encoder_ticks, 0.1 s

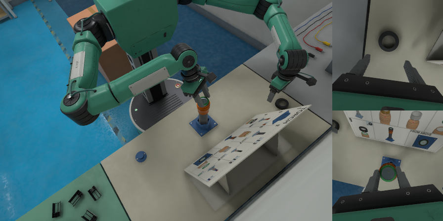R joints 92 26 -83 108 -102 86 57, 575 -11 204, 30 15 -94, 43 -90 -1, 40. L joints 70 46 -69 84 -104 94 43, 662 331 54, 0 0 -100, 14 -99 0, 85. Torso joints 580. Base. Camera 946 -290 868, -52 17 -84, 51 85 -15
3095,2340,1106,3273,884,3022,2693,40,2839,2575,1259,3007,859,3116,2536,85,580,0,0,2048

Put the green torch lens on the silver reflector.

3091,2340,1103,3275,879,3019,2695,31,2839,2575,1259,3007,860,3116,2535,85,580,0,0,2048
